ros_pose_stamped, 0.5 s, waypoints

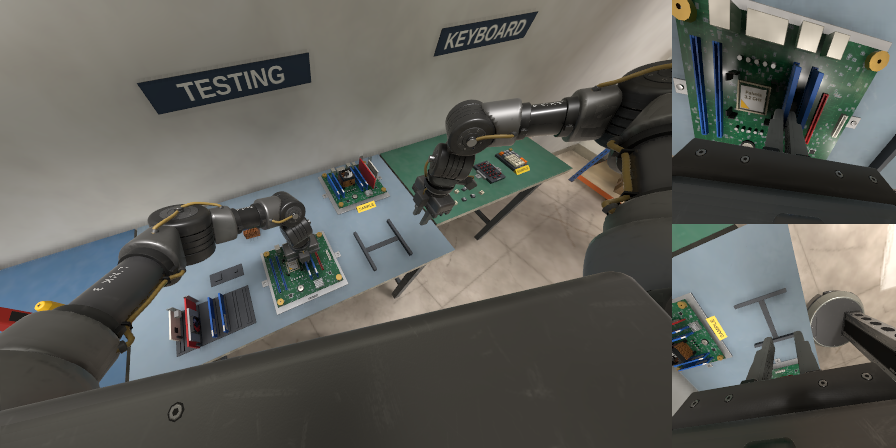R 442 -339 268, 0 0 -100, -99 -13 0, 28. L 472 29 56, 0 0 -100, 20 -98 0, 5. Base. Camera 119 -15 814, 53 -11 -84, -20 -98 0
right_pose: {position: {x: 0.4417, y: -0.3390, z: 0.2680}, orientation: {x: -0.751, y: 0.660, z: 0.002, w: 0.000}}
right_gripper: {position: 0.0283}
left_pose: {position: {x: 0.4723, y: 0.0291, z: 0.0558}, orientation: {x: -0.995, y: -0.102, z: 0.000, w: 0.001}}
left_gripper: {position: 0.0046}
base: {forward: 0.0000, left: 0.0000, turn_left: 0.000}

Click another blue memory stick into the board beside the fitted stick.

right_pose: {position: {x: 0.4418, y: -0.3386, z: 0.2681}, orientation: {x: -0.751, y: 0.661, z: 0.000, w: 0.000}}
left_pose: {position: {x: 0.4712, y: 0.0290, z: 0.0444}, orientation: {x: -0.994, y: -0.105, z: 0.000, w: 0.003}}
left_gripper: {position: 0.0000}
base: {forward: 0.0001, left: 0.0000, turn_left: -0.001}
